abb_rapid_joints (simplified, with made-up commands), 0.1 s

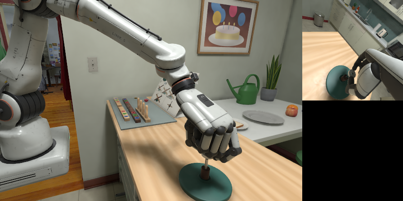R joints 32 17 104 -53 44 58, 553 -396 95, 0 -1 -100, 29 -96 1, 15, tips 25 40 154, 25 90 156, 9 62 93, -14 60 83, -31 58 75. Torso joints 471. Base. Camera 247 -666 367, 42 86 -28, 90 -43 1
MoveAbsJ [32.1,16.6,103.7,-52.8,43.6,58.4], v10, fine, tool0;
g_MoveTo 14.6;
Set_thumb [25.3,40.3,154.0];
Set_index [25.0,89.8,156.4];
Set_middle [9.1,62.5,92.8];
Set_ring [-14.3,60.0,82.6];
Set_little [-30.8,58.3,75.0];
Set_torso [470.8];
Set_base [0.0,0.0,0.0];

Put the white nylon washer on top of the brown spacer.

MoveAbsJ [32.0,17.0,103.8,-53.2,43.2,59.1], v30, fine, tool0;
g_MoveTo 0.0;
Set_thumb [25.8,43.4,153.1];
Set_index [25.5,86.9,155.3];
Set_middle [9.1,62.5,92.7];
Set_ring [-14.4,60.3,82.2];
Set_little [-30.1,58.1,75.5];
Set_base [0.0,0.1,0.0];
